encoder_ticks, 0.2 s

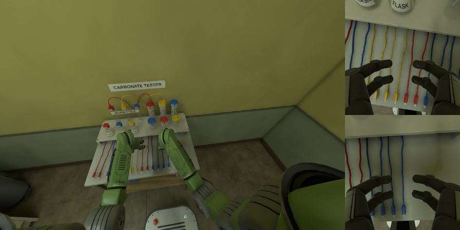R joints -26 1 20 88 135 113 -102, 518 -27 79, 31 0 -95, -2 -100 0, 38, tips 18 -27 130, 18 27 130, -18 28 131, -18 -27 130. L joints -3 -32 78 51 149 91 -106, 529 193 91, 34 5 -94, 13 -99 0, 38, tips 18 27 131, 18 -27 130, -18 -27 130, -18 27 130. Torso joints 739. Base. Camera 113 -10 826, 68 -9 -73, -13 -99 0
1757,2058,2277,3052,3581,3339,887,38,18,-27,130,18,27,130,-18,28,131,-18,-27,130,2016,1679,2937,2624,3742,3089,838,38,18,27,131,18,-27,130,-18,-27,130,-18,27,130,739,0,0,2048

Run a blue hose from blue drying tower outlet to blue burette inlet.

1763,2058,2292,2995,3564,3483,811,38,18,-27,130,18,27,130,-18,27,131,-18,-27,131,2010,1711,2962,2529,3714,3239,720,39,19,27,131,18,-27,130,-18,-27,130,-18,28,130,739,0,0,2048
